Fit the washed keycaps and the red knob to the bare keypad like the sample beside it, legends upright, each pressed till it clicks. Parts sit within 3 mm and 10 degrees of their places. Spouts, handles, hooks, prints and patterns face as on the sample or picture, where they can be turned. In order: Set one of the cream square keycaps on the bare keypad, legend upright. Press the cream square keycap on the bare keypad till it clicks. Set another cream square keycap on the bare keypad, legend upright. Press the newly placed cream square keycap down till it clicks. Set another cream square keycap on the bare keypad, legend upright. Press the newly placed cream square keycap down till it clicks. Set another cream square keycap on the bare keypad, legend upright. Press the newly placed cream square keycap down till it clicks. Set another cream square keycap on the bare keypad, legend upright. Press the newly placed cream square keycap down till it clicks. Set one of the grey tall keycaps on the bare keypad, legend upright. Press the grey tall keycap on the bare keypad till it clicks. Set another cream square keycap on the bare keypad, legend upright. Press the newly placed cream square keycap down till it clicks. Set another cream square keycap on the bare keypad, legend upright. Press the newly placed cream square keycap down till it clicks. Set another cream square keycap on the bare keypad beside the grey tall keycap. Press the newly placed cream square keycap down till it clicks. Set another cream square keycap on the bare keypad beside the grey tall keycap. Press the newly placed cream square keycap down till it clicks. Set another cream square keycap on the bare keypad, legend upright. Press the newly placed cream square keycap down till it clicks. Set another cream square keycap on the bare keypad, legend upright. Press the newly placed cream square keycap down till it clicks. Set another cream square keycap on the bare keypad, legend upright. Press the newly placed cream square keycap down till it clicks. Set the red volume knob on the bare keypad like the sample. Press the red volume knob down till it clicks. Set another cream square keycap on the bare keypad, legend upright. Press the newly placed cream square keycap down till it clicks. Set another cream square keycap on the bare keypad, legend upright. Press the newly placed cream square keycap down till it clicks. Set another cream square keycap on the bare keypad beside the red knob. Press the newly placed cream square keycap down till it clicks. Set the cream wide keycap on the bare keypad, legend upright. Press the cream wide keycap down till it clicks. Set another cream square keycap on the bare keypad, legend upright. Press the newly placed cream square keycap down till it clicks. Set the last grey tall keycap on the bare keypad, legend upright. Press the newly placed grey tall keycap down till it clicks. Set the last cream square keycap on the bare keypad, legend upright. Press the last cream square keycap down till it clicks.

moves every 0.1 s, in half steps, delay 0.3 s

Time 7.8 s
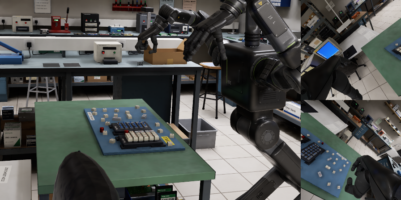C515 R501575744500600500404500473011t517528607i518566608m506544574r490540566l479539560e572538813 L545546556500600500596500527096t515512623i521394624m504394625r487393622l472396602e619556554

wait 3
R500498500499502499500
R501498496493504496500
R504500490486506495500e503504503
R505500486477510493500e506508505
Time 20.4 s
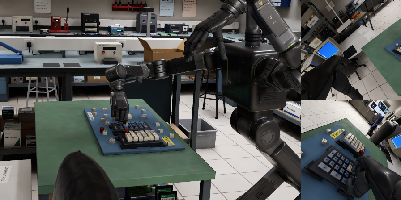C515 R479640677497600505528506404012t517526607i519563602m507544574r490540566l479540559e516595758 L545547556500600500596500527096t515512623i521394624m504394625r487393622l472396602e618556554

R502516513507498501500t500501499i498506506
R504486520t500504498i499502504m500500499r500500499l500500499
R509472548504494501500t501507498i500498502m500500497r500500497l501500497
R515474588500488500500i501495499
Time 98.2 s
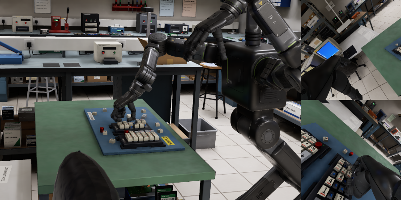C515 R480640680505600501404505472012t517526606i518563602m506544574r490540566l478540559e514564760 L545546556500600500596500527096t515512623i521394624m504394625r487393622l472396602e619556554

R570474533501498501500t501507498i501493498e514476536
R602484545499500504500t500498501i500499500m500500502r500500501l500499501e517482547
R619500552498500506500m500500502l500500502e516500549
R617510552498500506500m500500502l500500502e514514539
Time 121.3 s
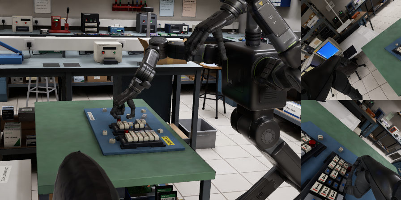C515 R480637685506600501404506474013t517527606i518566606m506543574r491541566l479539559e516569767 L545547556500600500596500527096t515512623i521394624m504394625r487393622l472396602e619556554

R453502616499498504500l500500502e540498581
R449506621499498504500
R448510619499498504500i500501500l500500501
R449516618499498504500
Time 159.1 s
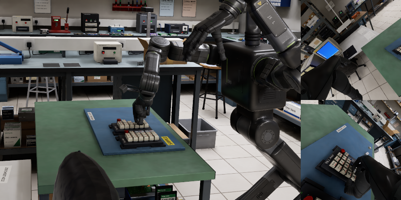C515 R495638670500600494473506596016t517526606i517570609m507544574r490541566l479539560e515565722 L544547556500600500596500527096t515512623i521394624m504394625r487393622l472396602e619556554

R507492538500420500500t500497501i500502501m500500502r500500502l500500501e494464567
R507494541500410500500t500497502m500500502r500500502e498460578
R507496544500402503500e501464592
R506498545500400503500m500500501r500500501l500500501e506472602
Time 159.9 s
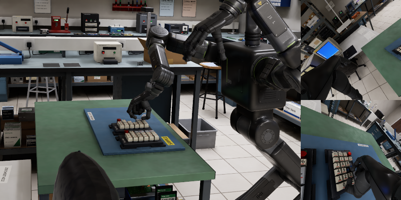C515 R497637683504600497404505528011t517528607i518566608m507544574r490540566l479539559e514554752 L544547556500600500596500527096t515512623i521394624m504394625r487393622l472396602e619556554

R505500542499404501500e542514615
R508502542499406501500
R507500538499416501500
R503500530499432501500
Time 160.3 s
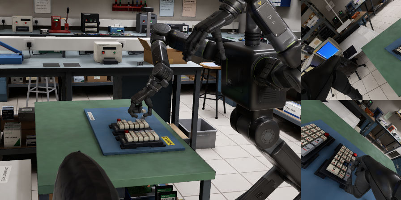C515 R498637691504600500408504461011t517528607i518566608m507544574r490540566l479539560e521554776 L544547556500600500596500527096t515512623i521394624m504394625r487393622l472396602e619556554

R501498523499444501500
R503500521499450501500
R503500524499450501500e514506523
R503500524499450501500e513538533
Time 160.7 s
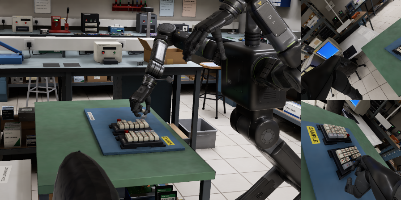C515 R499637698503600502442503419011t517528607i518566608m507544574r490540566l479539560e527553786 L544547556500600500596500527096t515512623i521394624m504394625r487393622l472396602e619556554

R503502524499450501500e512560535 Le497500500
R503502524500446500500e509568529
R503502530500436500500e507570522
R506502535497422500500
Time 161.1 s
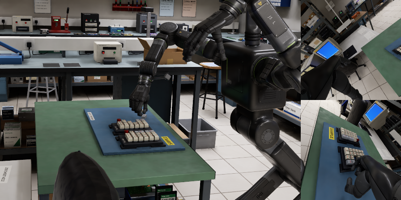C515 R499638702502600502473502404011t517528607i518566608m507544574r490540566l479539560e530558792 L544547556500600500596500527096t515512623i521394624m504394625r487393622l472396602e619556554

R508502539497410500500
R507504541497404500500
R507506541497402500500e474514466
R505508542497400500500e469506457
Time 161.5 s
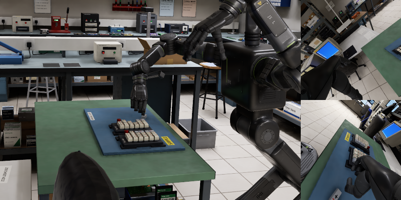C515 R500638709501600501520501402012t517528607i518566608m507544574r490540566l479539560e530570794 L544547556500600500596500527096t515512623i521394624m504394625r487393622l472396602e619556554

R505508539500404500500e470504455
R505512537500414500500e473506458
R503514530500434500500e478504464
R503514521500456500500
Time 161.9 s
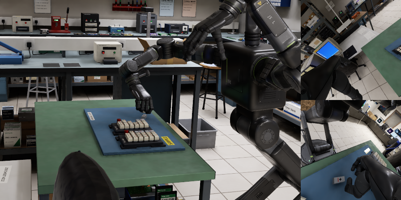C515 R501640717500600499577499437012t517528607i518566608m507544574r490540566l479539560e525572786 L544547556500600500596500527096t515512623i521394624m504394625r487393622l472396602e619556554

R502518513501476501500
R503524505
R501522501
hold
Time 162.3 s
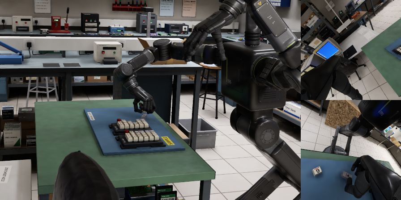C515 R502643722501600499597499474012t517528607i518566608m507544574r490540566l479539560e522573782 L544547556500600500596500527096t515512623i521394624m504394625r487393622l472396602e619556554

hold
hold
Rt500504500i500497500
Rt500505499i500495500
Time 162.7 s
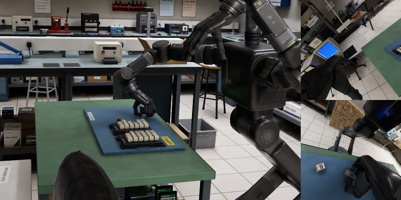C515 R502646722501600500597499475012t517528607i518566608m507544574r490540566l479539560e522575781 L544547556500600500596500527096t515512623i521394624m504394625r487393622l472396602e619556554

hold
Rt500503500i501495500
Ri501495500
Rt500498499i500499499
Rt500501498i500497498m500500498r500500498l500500498
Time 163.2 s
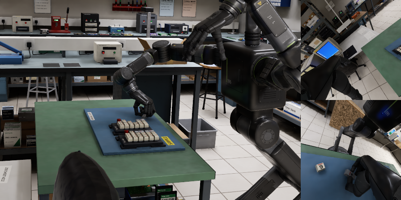C515 R502646722501600500597499475005t517533606i518562608m507544574r490540566l479539560e522575781 L544547556500600500596500527096t515512623i521394624m504394625r487393622l472396602e619556554

Rt501504497i501495497m500500497r500500497l501500497
Rm500500497
R501496501t500506497i501493497m500500497r500500497l501501497
R500492497499504499500m500500497r500500497
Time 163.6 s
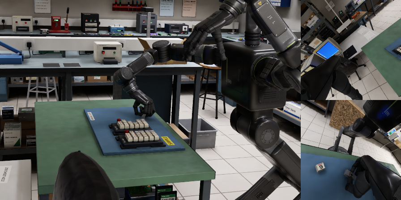C515 R502646722501600500597499475005t518532606i518560608m507544573r490540564l479539558e522575781 L544547556500600500596500527096t515512623i521394624m504394625r487393622l472396602e619556554

R495482485499514499500m500500497l500500498
R488474468500526500500m500500497r500500497l500500498
R480470447500542500500
R473470431500556500500m500500497r500500497l500501498e492488485
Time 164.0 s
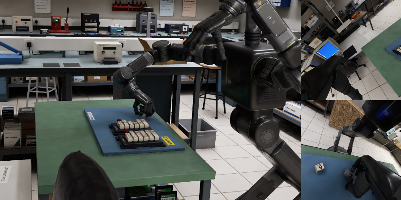C515 R501645721501600499596499471005t518532606i518560608m507544569r491540561l479540555e521575781 L544547556500600500596500527096t515512623i521394624m504394625r487393622l472396602e619556554

R470472422500564500500e489486479
R467474420501568501500m500500497r499501498l500501498e490486481
R468478418500568503500e492488482
R470482420499568501500e492488482
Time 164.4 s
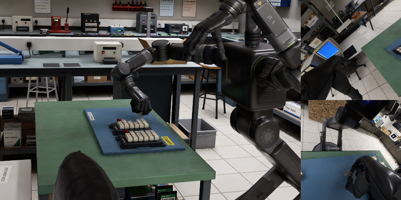C515 R496639707501600500579499439005t518532606i518560608m507544566r491540558l479540553e520572777 L544547556500600500596500527096t515512623i521394624m504394625r487393622l472396602e619556554

R471488427499560501500m500501498r500501499l500501499e492486479
R475494441499552501500e492488479
R485502457499536501500
R491508476499522501500r500502499
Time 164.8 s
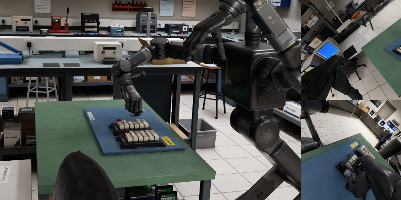C515 R489636691501600500544500410005t518532606i518560608m507544564r490541557l478541551e518570773 L544547556500600500596500527096t515512623i521394624m504394625r487393622l472396602e619556554

hold
R500500500
R500498503500500500500
hold
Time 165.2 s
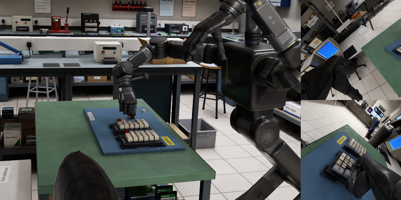C515 R487637684500600500527500404005t518532606i518560608m507545562r490543556l478542551e517569770 L544547556500600500596500527096t515512623i521394624m504394625r487393622l472396602e619556554

R501498501t500505498
R501504501t500503499i501497499
R501512501t500500499i500501500
R501512501t500499500
Rt500498500i499502500
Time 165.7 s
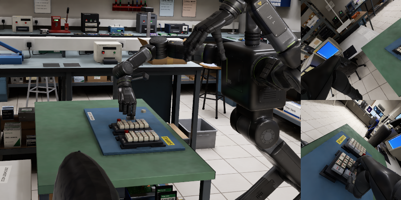C515 R487637684500600500527500404005t518532606i518560608m507545562r490543556l478542551e517569770 L544547556500600500596500527096t515512623i521394624m504394625r487393622l472396602e619556554

Rt500497500i499503500
R502498504t500495500i500505500m500499502r500499502l500499501
R499492507501500501500i500505499m500499506r500498504l500498504
R498482511504500501500m500500507r500497505l501497504
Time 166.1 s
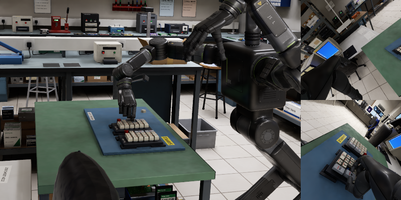C515 R487639684500600500527500404007t518531606i518562608m507545562r490543556l478542551e517570770 L544547556500600500596500527096t515512623i521394624m504394625r487393622l472396602e619556554

R493482520507500501500m500501507r500498506l501499505
R488492532509500502500m499500506r500500504
R488502532509500502500r500500504l500500502
R494506519m500499503l500500502
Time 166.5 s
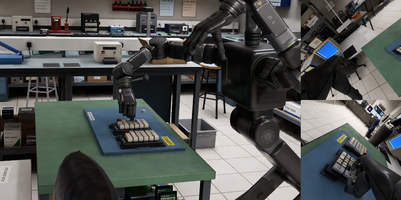C515 R486637686500600502527502404014t518527606i518567607m507544568r490541560l478539554e517569770 L544547556500600500596500527096t515512623i521394624m504394625r487393622l472396602e619556554

R500514506r500500502e498498496
R501522501501500501500r500500502l500500502
R501524501
R503532503503500500500i499501502
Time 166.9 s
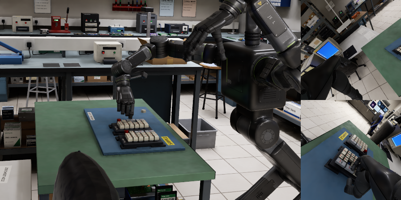C515 R484638690499600506527507404014t518526606i518567607m506543574r490540565l478539558e517568771 L544547556500600500596500527096t515512623i521394624m504394625r487393622l472396602e619556554

R503534505
R501530508i498504506
Ri498507507
Ri497508508
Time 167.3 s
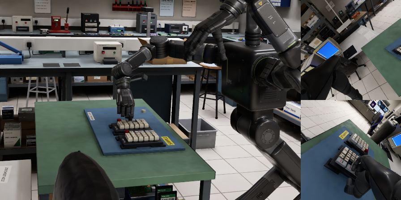C515 R484640689498600506526506404012t518526606i518563603m507543574r490540566l478539559e517569770 L545547556500600500596500527096t515512623i521394624m504394625r487393622l472396602e619556554

Ri497509509
R501522511t499502500i498504507
R501498517507498501500i499503504r500500499
R506478532504494501500t500505498i500500502m500500497r500500497l501500498
